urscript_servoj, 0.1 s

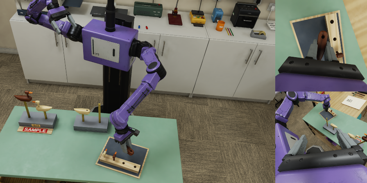R joints 149 78 92 124 116 88 -25, 311 -153 1283, 34 73 -59, 90 -44 -2, 94. L joints 107 34 49 67 72 82 76, 647 360 859, 13 32 -94, 93 -36 1, 26. Torso joints 696. Base. Camera 1422 572 2015, -72 -18 -67, -32 94 9
servoj([2.5934, 1.3692, 1.5998, 2.1701, 2.0236, 1.5289, -0.4304]) # right
rq_move(0) # right
servoj([1.8679, 0.5900, 0.8481, 1.1649, 1.2553, 1.4354, 1.3201]) # left
rq_move(186) # left
set_torso([0.696])
set_base([0.000, 0.000, 0.0000])

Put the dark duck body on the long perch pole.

servoj([1.9287, 0.6427, 0.8472, 1.2873, 1.2349, 1.3955, 1.2253]) # left
rq_move(255) # left
set_base([0.000, 0.000, 0.0003])
